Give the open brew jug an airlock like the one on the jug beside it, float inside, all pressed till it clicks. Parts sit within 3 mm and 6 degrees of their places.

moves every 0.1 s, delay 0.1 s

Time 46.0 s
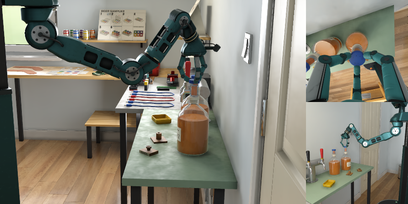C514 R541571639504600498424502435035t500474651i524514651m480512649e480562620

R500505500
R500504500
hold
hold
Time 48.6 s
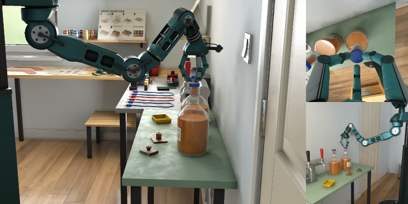C514 R541570638500600500424499435038t500471651i523513651m477513651e482559619

Rt500507501i496498501m503498501
Rt500511500i491495500
Rt500505500i496498500m505497500
Rt500505500i495497500m505497500
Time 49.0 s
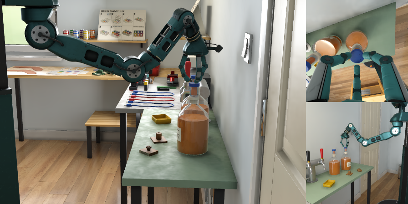C514 R541570638500600500424500435035t500475653i523513653m477513653e482559619

Rt500507497i491495496m511494496
Rt500502500i498499500m502499500
Rt500506497i492496496m508495496
Rt500499502i501501502m499500502
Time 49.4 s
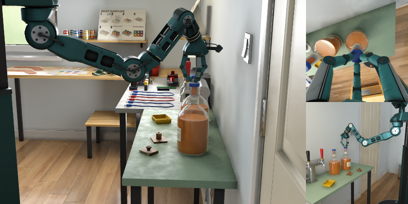C514 R541570638500600500424500435020t500481651i515509651m484509651e482559619

Rt500501500i498499500m502499499
Rt500507497i491495496m510494495
Rt500502499i498499499m502499499
Rt500499501i503502502m497502502
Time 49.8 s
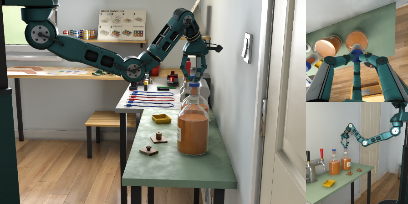C514 R541570638500600500424500435014t500483651i513508651m487507650e482559619

R500503500t500495503
R500506500
R500508500
R500509500
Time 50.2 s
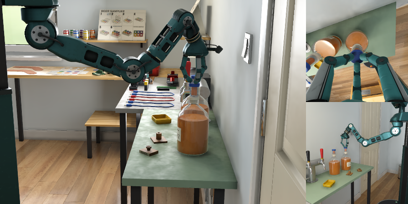C514 R541571638500600500424500435018t500482652i515509652m485509652e481559619

R500511500
R501513500500500501500m498501501
R501514501
hold
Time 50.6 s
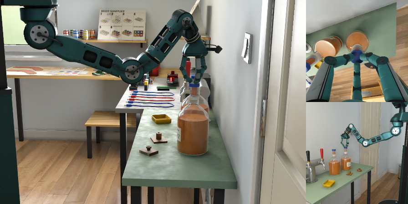C514 R541571638501600500424501435018t500482652i515509652m485509652e481560619

Ri502501501
Rt500498501i502501502m498501502
Rm497501502
R501515500t500499501i501501501m498501501
R501516500t500503499i496498499m504498499
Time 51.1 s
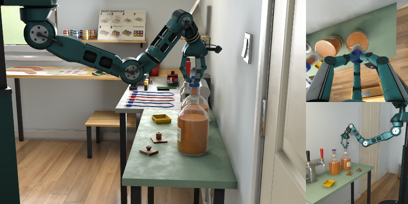C514 R541571638502600500424501435018t500482652i515509652m485509652e481560619

Rt500507497i492495496m508495496
Rt500508497i490494496m510494496
R500515500i492495496m508495496
Rm504498498
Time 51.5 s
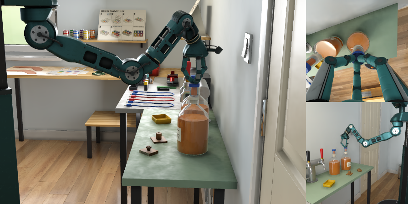C514 R542572639502600501424502435004t500487649i508505648m492504648e481561618

R496512497t500491504i510506504m490506504
R496508497t500489505
R497503498t500487505i510506504m490506504
R499495499t500482504i514508503m486508503
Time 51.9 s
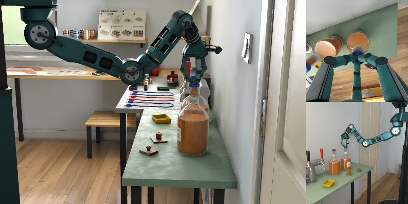C514 R541572639502600501424502435011t500484650i511506650m489506650e481561618

R501486501t500476503i519511502m481511502
R501475501t500477501i519511501m481511501
R499469500t500491499i512507500m488507500
R499473500t500500499i504503500m495503500
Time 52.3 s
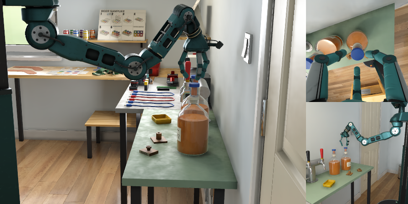C514 R541565638500600500424500435060t500458654i531518653m469518653e483556619

R500481500t500504499
R501491500t500503499m501500500
hold
R500500500
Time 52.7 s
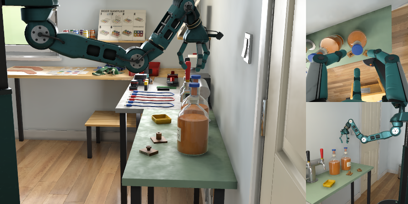C514 R541558638500600500424500435061t500461653i533519653m466519653e485550619

hold
hold
hold
hold
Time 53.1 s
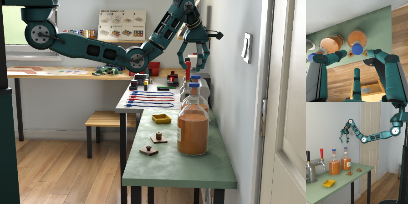C514 R541558638500600500424500435061t500462652i533519653m467519653e485550619

hold
hold
hold
hold
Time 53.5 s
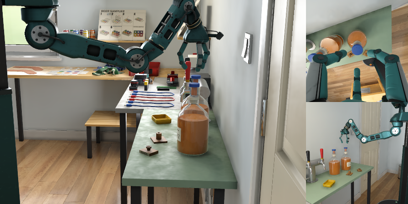C514 R541558638500600500424500435060t500462652i533519653m467519653e485550619

hold
hold
hold
hold
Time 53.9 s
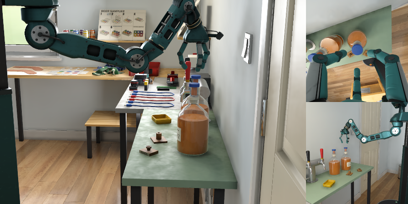C514 R541558638500600500424500435060t500462652i533519653m467519653e485550619

done
